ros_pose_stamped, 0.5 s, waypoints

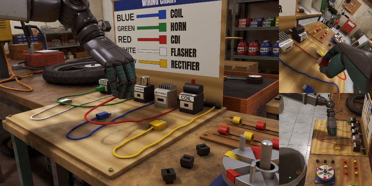R 494 -430 86, 11 -5 -99, -25 -97 2, 23, tips 16 29 122, 20 68 123, 4 67 124, -12 61 119, -28 63 108. Camera -24 -729 237, 87 43 -26, 43 -90 -5
pose: {position: {x: 0.4939, y: -0.4297, z: 0.0855}, orientation: {x: 0.991, y: -0.123, z: 0.057, w: 0.017}}
gripper: {position: 0.0232}
thumb: {thumb_x: 0.0159, thumb_y: 0.0293, thumb_z: 0.1216}
index: {index_x: 0.0204, index_y: 0.0677, index_z: 0.1230}
middle: {middle_x: 0.0042, middle_y: 0.0674, middle_z: 0.1235}
ring: {ring_x: -0.0123, ring_y: 0.0613, ring_z: 0.1192}
little: {little_x: -0.0278, little_y: 0.0628, little_z: 0.1081}

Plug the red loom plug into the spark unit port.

pose: {position: {x: 0.5692, y: -0.3577, z: 0.1015}, orientation: {x: 0.991, y: -0.123, z: 0.054, w: 0.021}}
gripper: {position: 0.0087}
thumb: {thumb_x: 0.0169, thumb_y: 0.0553, thumb_z: 0.1106}
index: {index_x: 0.0200, index_y: 0.0512, index_z: 0.1189}
middle: {middle_x: 0.0047, middle_y: 0.0550, middle_z: 0.1192}
ring: {ring_x: -0.0123, ring_y: 0.0612, ring_z: 0.1192}
little: {little_x: -0.0277, little_y: 0.0627, little_z: 0.1084}
